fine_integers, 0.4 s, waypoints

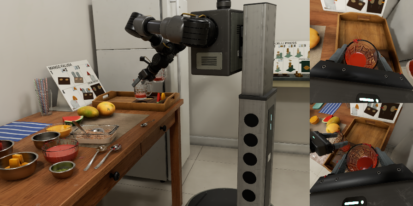R 569 -204 977, 50 58 -64, 76 -65 0, 80. L 579 -24 900, 77 0 -64, 0 -100 0, 81. Base. Camera -450 1327 1178, 55 -80 -23, -83 -55 -4
56941,-20391,97708,-23295,-10757,-10873,8046,57899,-2404,89950,-28454,-26,-13256,8124,0,0,0

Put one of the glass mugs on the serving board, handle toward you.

56849,-20360,97889,-23290,-10764,-10882,7065,57767,-2337,88414,-28479,-50,-13208,7148,4,0,2
